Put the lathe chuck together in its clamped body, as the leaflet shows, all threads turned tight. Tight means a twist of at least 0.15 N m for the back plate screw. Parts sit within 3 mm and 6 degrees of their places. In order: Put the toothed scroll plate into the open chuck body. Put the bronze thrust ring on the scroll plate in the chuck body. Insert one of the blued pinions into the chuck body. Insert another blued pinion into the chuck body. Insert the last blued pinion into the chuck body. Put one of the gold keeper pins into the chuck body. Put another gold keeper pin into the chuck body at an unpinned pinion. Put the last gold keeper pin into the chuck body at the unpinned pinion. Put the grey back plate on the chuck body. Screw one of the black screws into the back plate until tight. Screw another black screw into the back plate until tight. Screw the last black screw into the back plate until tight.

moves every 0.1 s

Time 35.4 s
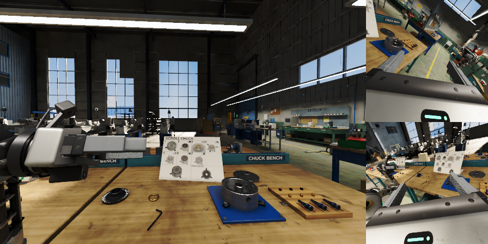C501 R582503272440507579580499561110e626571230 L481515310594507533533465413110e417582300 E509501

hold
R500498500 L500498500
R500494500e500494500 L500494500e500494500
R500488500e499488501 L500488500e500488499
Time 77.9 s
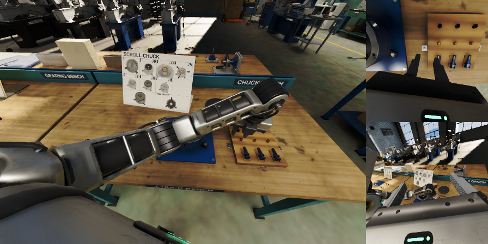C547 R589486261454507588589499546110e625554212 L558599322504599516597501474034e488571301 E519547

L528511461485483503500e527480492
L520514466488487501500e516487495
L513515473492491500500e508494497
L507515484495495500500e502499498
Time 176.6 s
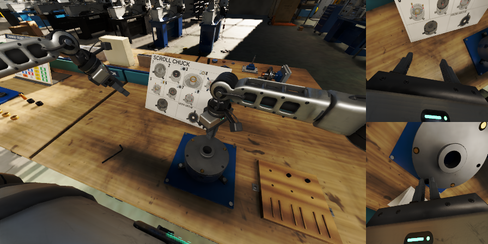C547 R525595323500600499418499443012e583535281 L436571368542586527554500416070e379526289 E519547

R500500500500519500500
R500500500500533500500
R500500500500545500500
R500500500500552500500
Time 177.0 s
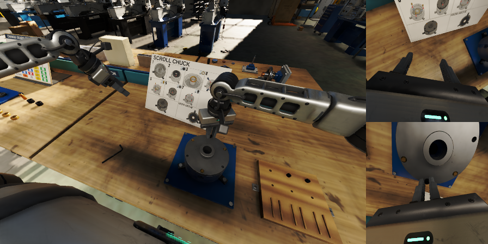C547 R525595323499600500400499495012e583536280 L436571368542586527554500416070e379525289 E519547

R500500500500555500500
R500500500499555500500
R500499500499555500500e498507500
R500499500500555499500
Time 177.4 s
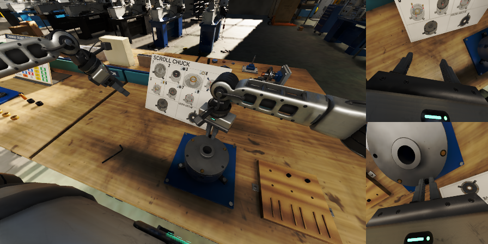C547 R525595323499600499429500571012e583538280 L436571368542586527554500416070e379526289 E519547

R500499500500555499500
R500499500500555500500
R500499500500555500500
R500499500500555500500
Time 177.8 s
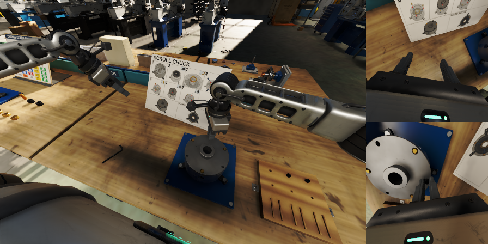C547 R525596323500600500505500600012e583540280 L436571368542586527554500416070e379526289 E519547

R500499500499555500500
R500499500499555500500
R500499500500555500500
R500499500500555499500
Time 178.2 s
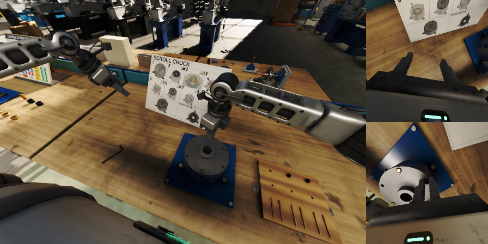C547 R525596323499600500578501563012e583542279 L436571368542586527554500416070e379526289 E519547

R500499500500555499500
R500499500500555500500
R500499500500555500500
R500499500500555500500
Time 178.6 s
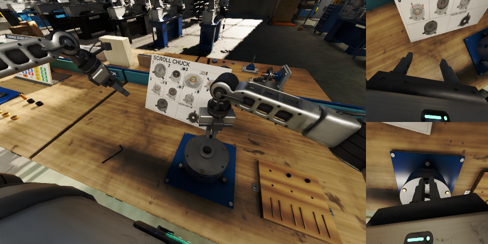C547 R525596323500600500599500485012e582545279 L436571368542586527554500416070e379526289 E519547

R500499500499555500500
R500499500499555500500
R500499500500555499500
R500499500500555499500e497511498
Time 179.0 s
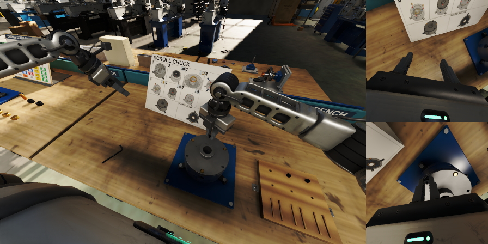C547 R525596323500600500555500416012e582548279 L436571368542586527554500416070e379526289 E519547

R500499500500555500500
R500499500499552500500
R500499500499544500500
R500499500500532500500
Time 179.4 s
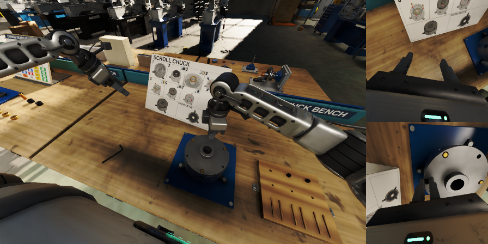C547 R525595323499600500487499401012e580552278 L436571368542586527554500416070e379525289 E519547

R500499500500516500500
hold
hold
R500499500500500500510
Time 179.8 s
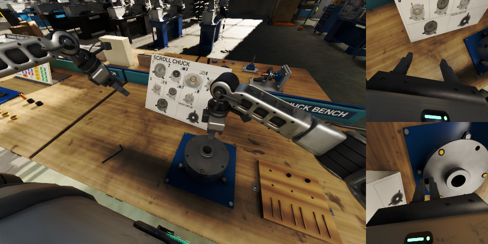C547 R525595323499600500478499402012e580553278 L436571368542586527554500416070e379526289 E519547

R500499500500500500509
hold
hold
R500500500500498500500
R500500500500481500500
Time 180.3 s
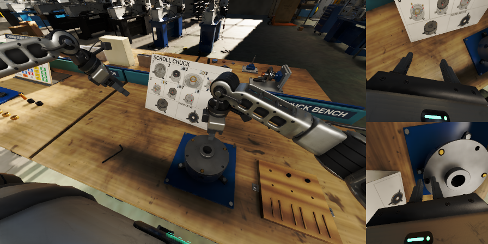C547 R525595323499600500479500402021e580553278 L436571368542586527554500416070e379526289 E519547

R500500500500460500500
R500500500500449500500
R500500500501446500500
R500500500501445500500
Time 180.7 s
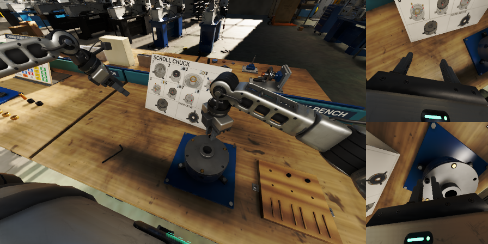C547 R525595323500600500547500412021e581549278 L436571368542586527554500416070e379526289 E519547

R500500499500445500500
R500500500500445500500
R500500500500445501500
R500500500500445501500
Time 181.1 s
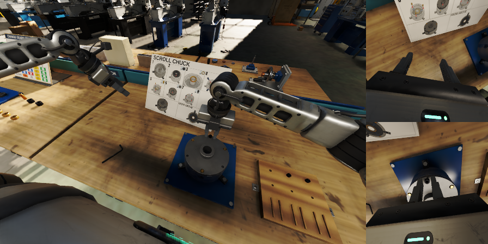C547 R525595323500600500597500476021e582545279 L436571368542586527554500416070e379526289 E519547

R500500500500445500500
R500500500501445500500
R500500500500445500500
R500499500500445500500
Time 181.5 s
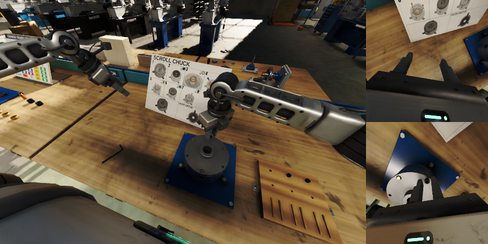C547 R525595323500600500583500556021e583542280 L436571368542586527554500416070e379525289 E519547

R500500500500445501500
R500500500500445501500
R500500500500446500500
R500500500501446500500
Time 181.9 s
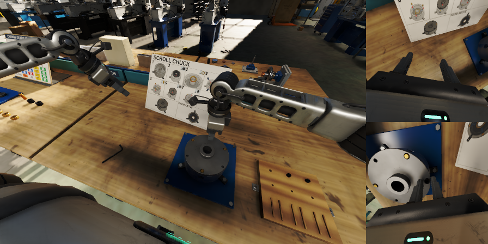C547 R525595323500600499514501599021e583540280 L436571368542586527554500416070e379526289 E519547

R500500500500445501500
R500500500500445500500
R500500500500445500500
R500500500500445501500
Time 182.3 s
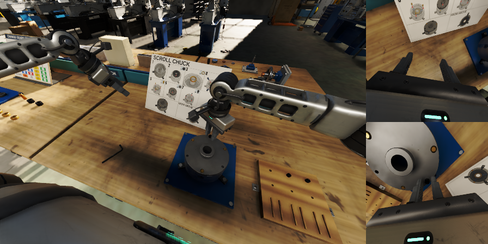C547 R525595323500600500436500577021e583538280 L436571368542586527554500416070e379526289 E519547

R500500501500445501500
R500500500501445500500
R500500500501445500500
R500500500500446500500
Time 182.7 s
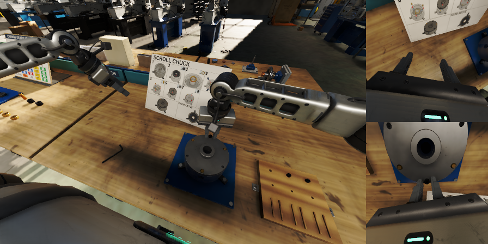C547 R525595323500600500400500504021e583536280 L436571368542586527554500416070e379526289 E519547

R500500500500447500500
R500500500500458500500
R500500500500473500500
R500500500500487500500
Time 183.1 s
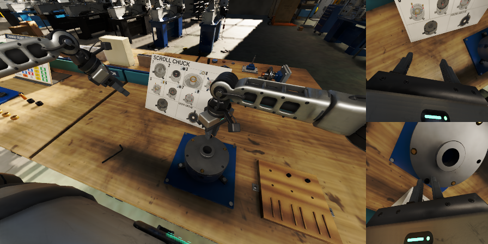C547 R525595323500600500416499445021e583535281 L436571368542586527554500416070e379526289 E519547

R500500500500496500500
hold
R500500500500500500479
hold
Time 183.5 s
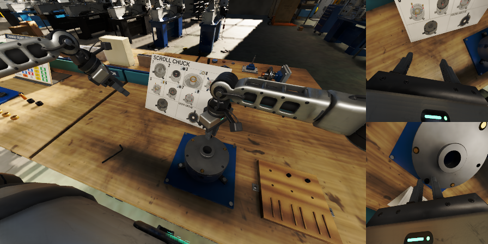C547 R525595323500600500418500442012e583535281 L436571368542586527554500416070e379526289 E519547

hold
hold
R500500500500501500500
R500500500500512500500
R500500500500527500500
